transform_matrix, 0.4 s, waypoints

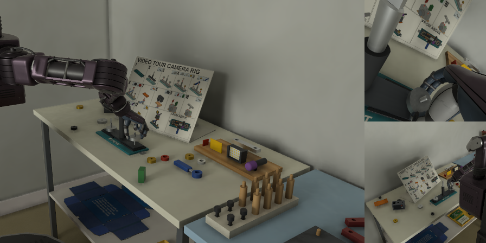R 462 -214 54, -1 0 -100, 97 -26 -1, 37, tips 12 13 104, 20 63 105, 5 62 105, -8 36 47, -18 35 43. Base. Camera -287 -1436 636, 59 74 -34, 79 -61 3
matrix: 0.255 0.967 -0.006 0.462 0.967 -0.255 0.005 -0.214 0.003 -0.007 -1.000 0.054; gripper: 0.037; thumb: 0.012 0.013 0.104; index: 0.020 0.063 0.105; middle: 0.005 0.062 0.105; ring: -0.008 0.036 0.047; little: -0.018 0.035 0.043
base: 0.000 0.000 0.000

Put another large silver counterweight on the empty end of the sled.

matrix: 0.255 0.967 -0.005 0.462 0.967 -0.255 0.005 -0.214 0.004 -0.006 -1.000 0.032; gripper: 0.022; thumb: 0.013 0.028 0.102; index: 0.019 0.055 0.104; middle: 0.005 0.056 0.103; ring: -0.009 0.035 0.047
